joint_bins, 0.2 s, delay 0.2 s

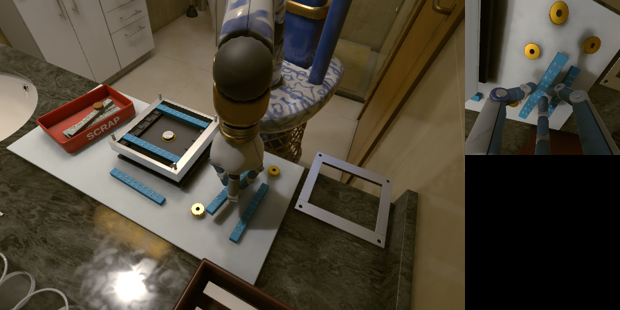R joints -22 29 11 88 -5 63 -59, 495 250 54, 1 1 -100, -5 100 1, 16, tips 0 -20 147, 11 8 146, -12 8 145. Torso joints 400. Camera 722 414 481, -51 -39 -77, -65 76 4

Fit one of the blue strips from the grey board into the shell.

137 114 115 136 139 128 165 2 128 128 128 128 128 128 128 128 128 128
